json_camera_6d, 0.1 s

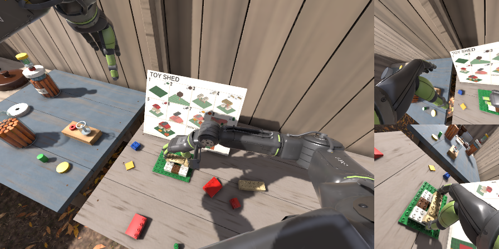R -36 141 670, -1 65 76, -95 -23 19, 89, tips 14 -4 124, 24 100 125, 6 101 125, -10 43 56, -22 41 51. L -187 -161 424, 0 64 77, 26 74 -62, 96, tips 15 12 123, 21 -106 124, 4 -106 125, -13 -107 122, -28 -104 102. Base. Camera 653, 0 -64 -77
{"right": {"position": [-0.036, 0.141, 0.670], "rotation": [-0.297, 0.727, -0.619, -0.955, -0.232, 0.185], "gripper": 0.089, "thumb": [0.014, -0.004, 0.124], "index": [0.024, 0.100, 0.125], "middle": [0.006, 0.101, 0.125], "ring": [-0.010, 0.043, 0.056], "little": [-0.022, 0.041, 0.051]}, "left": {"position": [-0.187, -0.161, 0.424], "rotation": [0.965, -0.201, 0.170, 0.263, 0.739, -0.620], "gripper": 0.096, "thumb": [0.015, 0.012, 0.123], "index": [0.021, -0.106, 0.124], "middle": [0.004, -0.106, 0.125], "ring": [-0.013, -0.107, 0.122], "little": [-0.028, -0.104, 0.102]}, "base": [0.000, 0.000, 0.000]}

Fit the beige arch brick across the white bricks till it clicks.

{"right": {"position": [-0.033, 0.143, 0.670], "rotation": [-0.294, 0.728, -0.620, -0.956, -0.231, 0.182], "gripper": 0.075, "thumb": [0.017, 0.047, 0.118], "index": [0.022, 0.070, 0.127], "middle": [0.005, 0.076, 0.123], "ring": [-0.010, 0.042, 0.056], "little": [-0.021, 0.041, 0.052]}, "left": {"position": [-0.187, -0.161, 0.424], "rotation": [0.965, -0.202, 0.169, 0.263, 0.739, -0.620], "gripper": 0.096, "thumb": [0.015, 0.012, 0.123], "index": [0.021, -0.106, 0.124], "middle": [0.004, -0.106, 0.125], "ring": [-0.013, -0.107, 0.122], "little": [-0.028, -0.104, 0.102]}, "base": [0.000, 0.000, 0.000]}
